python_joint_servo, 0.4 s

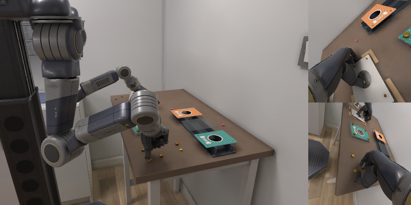R joints 107 9 -70 114 50 -114 -77, 311 -272 24, 1 0 -100, 46 89 0, 10, tips 17 29 107, 18 64 108, 6 44 74, -10 40 66, -22 39 60. L joints 57 -15 -58 118 -10 -74 -4, 406 154 -1, -1 -1 -100, -100 0 1, 29, tips 16 -16 107, 16 -78 107, 6 -44 73, -10 -41 64, -21 -39 58. Torso joints 605. Base. Camera 166 -839 416, 25 90 -34, 96 -27 -1
right.servo_j([1.874, 0.150, -1.228, 1.994, 0.880, -1.990, -1.350])
right.gripper.move(0.010)
right.move_thumb(0.017, 0.029, 0.107)
right.move_index(0.018, 0.064, 0.108)
right.move_middle(0.006, 0.044, 0.074)
right.move_ring(-0.010, 0.040, 0.066)
right.move_little(-0.022, 0.039, 0.060)
left.servo_j([1.000, -0.256, -1.020, 2.060, -0.174, -1.285, -0.067])
left.gripper.move(0.029)
left.move_thumb(0.016, -0.016, 0.107)
left.move_index(0.016, -0.078, 0.107)
left.move_middle(0.006, -0.044, 0.073)
left.move_ring(-0.010, -0.041, 0.064)
left.move_little(-0.021, -0.039, 0.058)
torso.move(0.605)
base.move(0.000, 0.000, 0.000)

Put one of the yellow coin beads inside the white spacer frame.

right.servo_j([1.881, 0.103, -1.212, 1.972, 0.824, -1.993, -1.410])
right.gripper.move(0.009)
right.move_thumb(0.017, 0.031, 0.107)
right.move_index(0.018, 0.063, 0.108)
right.move_little(-0.021, 0.039, 0.060)
left.servo_j([1.007, -0.221, -1.049, 2.082, -0.166, -1.332, -0.040])
left.gripper.move(0.030)
left.move_thumb(0.015, -0.016, 0.107)
left.move_index(0.016, -0.077, 0.107)
left.move_ring(-0.010, -0.041, 0.066)
left.move_little(-0.021, -0.039, 0.059)
